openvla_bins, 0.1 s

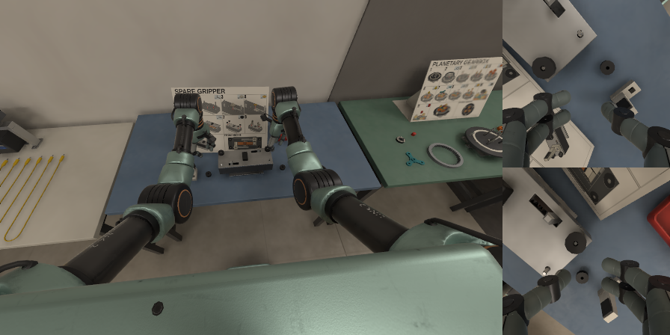R 105 -98 788, 0 55 84, 57 -69 45, 32, tips 0 -25 145, 12 25 147, -12 24 146. L -197 -71 770, 0 55 84, -63 65 -42, 32, tips 0 25 146, 12 -24 147, -12 -24 147. Base. Camera 1530, 0 -54 -84

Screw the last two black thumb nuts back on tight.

131 128 127 128 111 102 65 128 128 128 128 128 128 128 128 128 124 129 127 128 110 101 65 128 128 128 128 128 128 128 128 128 128 128 128
